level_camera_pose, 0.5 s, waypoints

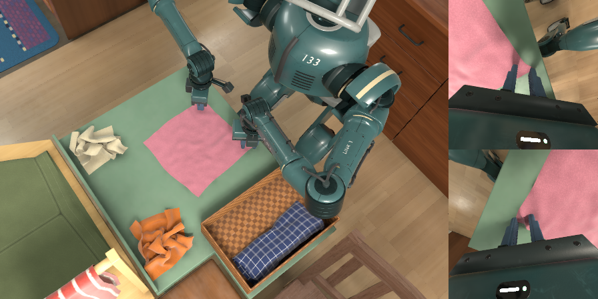R -23 1197 715, 0 100 0, -9 0 -100, 23. L 126 1198 571, 0 100 1, 100 0 -1, 24. Base. Camera 1212, 4 91 42, 100 -4 0
R494799429500600500491500400023 L532799393500600501600500499024 B500500500

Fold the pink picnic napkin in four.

R494801429500600500490500400023 L532801393500600501600500499023
